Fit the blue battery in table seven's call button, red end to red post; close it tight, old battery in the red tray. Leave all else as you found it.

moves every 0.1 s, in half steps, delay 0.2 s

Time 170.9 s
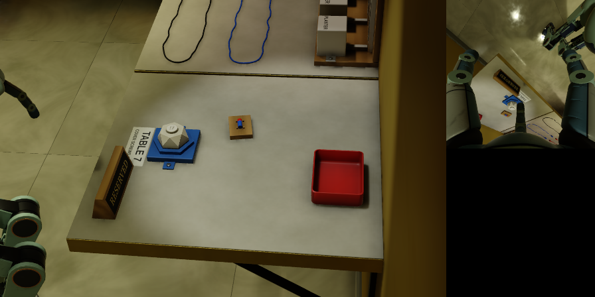C540 R384706510500600500478500598142t500418647i571541647m429541647e333620576

hold
B502498500
B506495500
B512489500
B517484500
B523479500
B528474500
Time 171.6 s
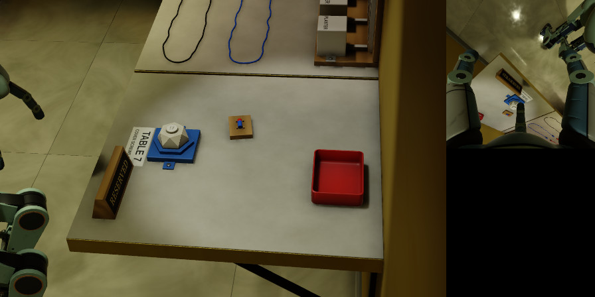C540 R388706508500600500478500598142t500418647i571541647m429541647e336620574

B532470500
B535467500
B537465500
B539464500
B539464500
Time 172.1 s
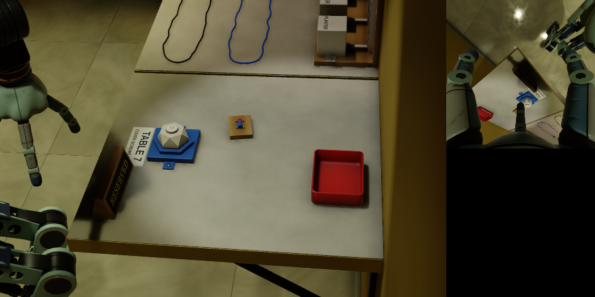C540 R408706496500600500478500598142t500418647i571541647m429541647e354620564

B539464500
B537465500
B535467500
B532471500
B528474500
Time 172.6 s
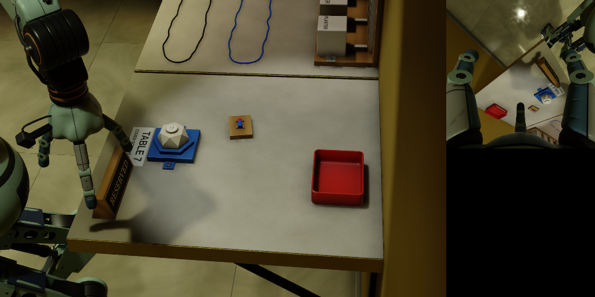C540 R433706482500600500478500598142t500418647i571541647m429541647e379620549

B523478500
B519482500
B513488500
B507494500
hold
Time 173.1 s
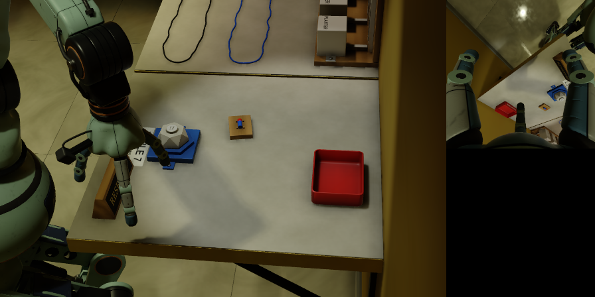C540 R448707472500600500478500598142t500418647i571541647m429541647e396620539

hold
hold
hold
hold
R502508519500528500500t500511500i491495500m509495500
R504516540500560500500t500512500i490494500m510494500
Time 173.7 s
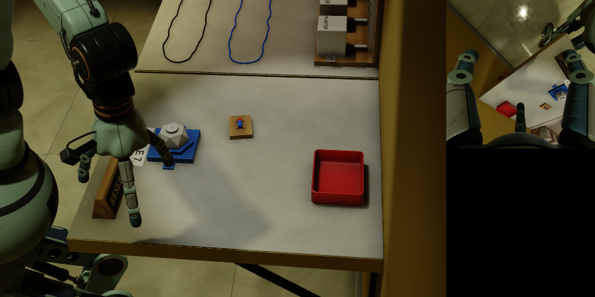C540 R449706472500600500478500598142t500418647i571541647m429541647e398620538

R505522557500584500500t500510499i491495499m509495499
R508526567500600500500t500507499i491495499m509495499
R509528571500606500500t500506500i490495500m510494500
R508528572500608500500t500506500i489494500m511494500
R507528570502608499500t500506500i495497500m505497500
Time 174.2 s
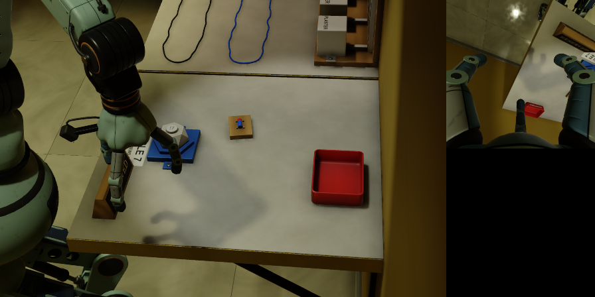C540 R450710481500600500526500597122t500431646i560534647m440534647e395619543

R507526570502608499500t500507500i496497500m504498500
R508528572502608499500t500508500i497498500m503498500
R508528572500608500500t500499500i495497500m505497500
R508528572500610500500t500509500i482489498m518489498
R507528570501608497500t500503500i499500500m501500500
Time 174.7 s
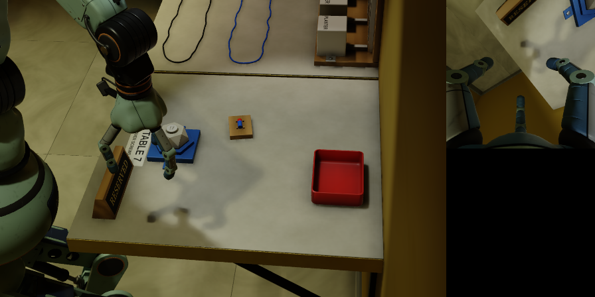C540 R452719503500600500598500520096t500443646i548528647m452528647e390617550

R507528570501608497500t500501500i502502500m498501500
R508528572502610499500t500499500i508505501m492505501
R509528571502608499500i504502500
R507528570502606499500
R508526572501608497500
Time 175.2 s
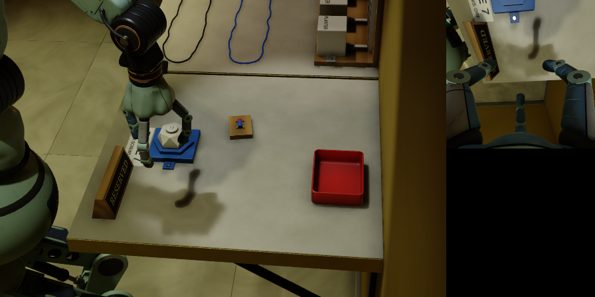C540 R454726522500600499568500427088t500446647i544526647m456525647e387617552

R508526572501608497500
R508528572502608499500
R507530570502608499500
R508528569502608499500
R507526570502606499500
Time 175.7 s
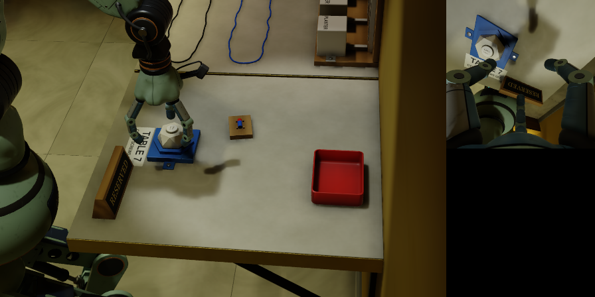C540 R456734542500600499474499403090t500447647i546526647m454527647e389617552

R506522559501590497500
R504518545501568497500
R502510523502538499500
R501504506503514501500
hold
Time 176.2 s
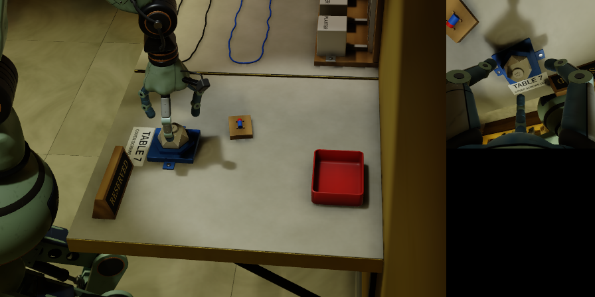C540 R458741558500600499410500457090t500447647i546526647m454527647e394619553

hold
R496516502t500505500i496497500m504498500
R492532502
R495540503t500505500i496498500m504498500
R498538501499500498500t500505500i495498500m504497500
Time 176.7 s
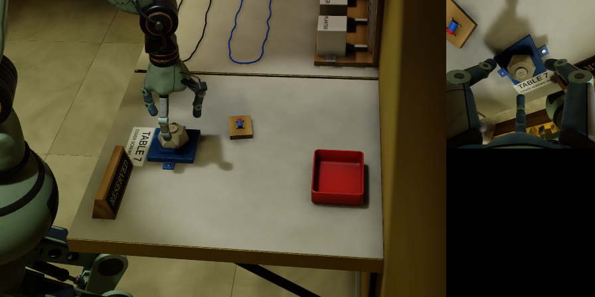C540 R458741559500600500407500463090t500447647i546526647m454527647e396619553

R500530500t500505500i495498500m504497500
R500520500t500505500i496498500m504497500
Rt500505500i496497500m505497500
R500502500t500505500i496497500m505497500
Rt500505500i496497500m505497500
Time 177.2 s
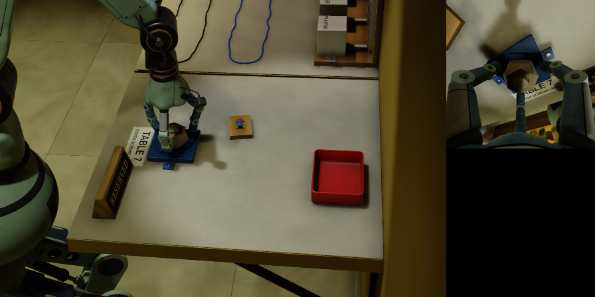C540 R457751559500600500407500463073t500456647i538522647m461522647e402621554

Rt500505500i496498500m505497500
Rt500505500i496498500m505497500
Rt500505500i496498500m505497500
Rt500505500i496498500m505497500
Rt500500499i496498500m501500499
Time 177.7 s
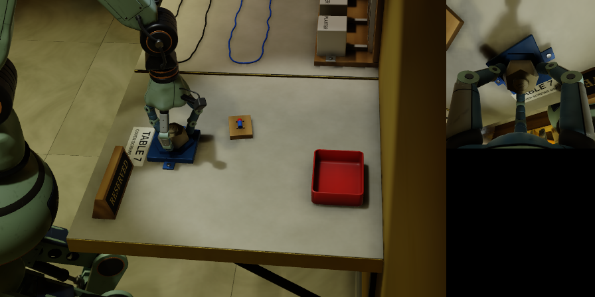C540 R457751559500600500407500463058t500464647i533519647m468518647e402621554

Rt500509497i490494497m512493496
Rt500518494i479488491m522487490
R500500500500498500500t500525491i471483486m530482485
R500500500500494500500i472484486
R500500500500486500500t500523491
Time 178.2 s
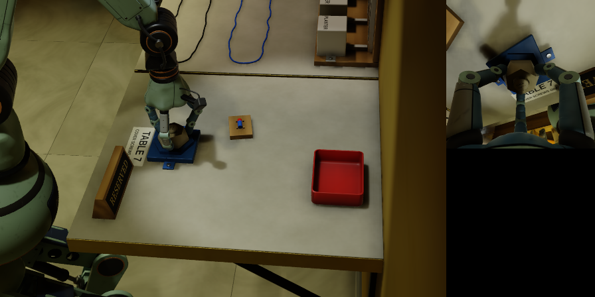C540 R457751559500600500407500463052t500467646i530517646m471517647e402621554

R500500500500470500500
R500500500500450500500
R500500500500424500500i475482487m531485486
R498500501500404500500
R498500501498398501500
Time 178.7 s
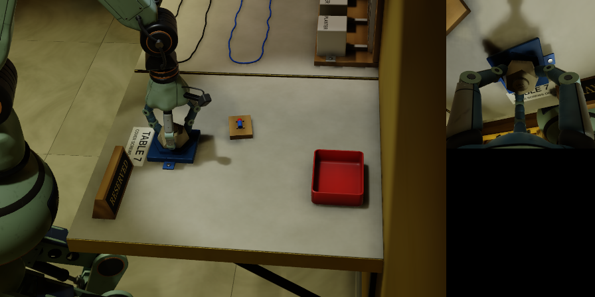C540 R457751559501600500415500448051t500467646i528519646m469515646e402621554

R500500500498396501500
R500500500500394500500
R499500498500394500500
R500500500500394500500
R500500500500398500500
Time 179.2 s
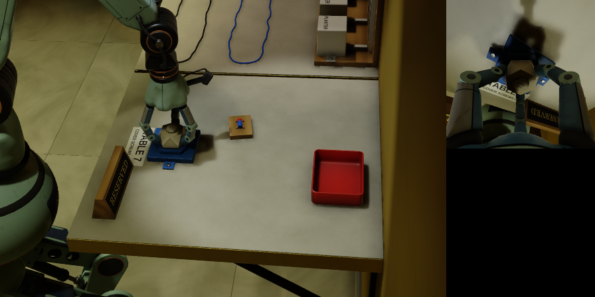C540 R457751559500600500498500400051t500467646i529517646m470516646e402621554

R502500499500398500500
R502500499500396500500
R502500499500396500500
R500500500499396498500
R500500500499394498500
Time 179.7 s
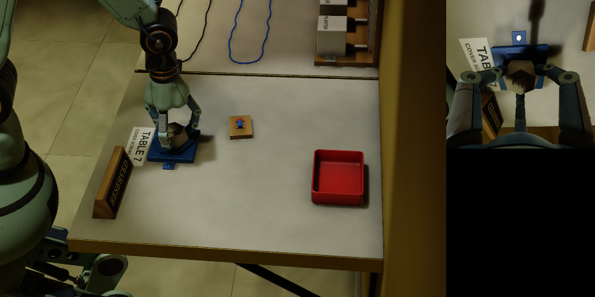C540 R457751559500600500582500443051t500467646i529517646m471516646e402621554

R502500499498394501500
R502500499498396501500
R500500500500396500500
R500500500500396500500
R501500502500394500500
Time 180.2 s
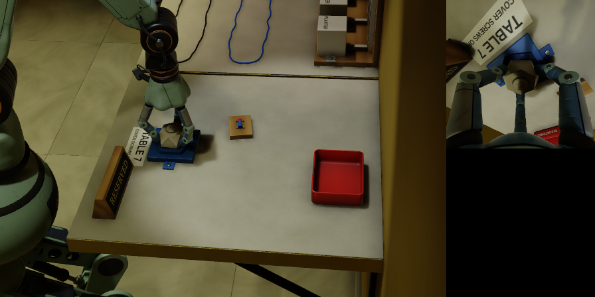C540 R457751559500600500596500527051t500467646i529517646m471516646e402621554

R501500502500396500500
R500500500500394500500
R500500500500394500500
R500500500500396500500
R500500500500396500500
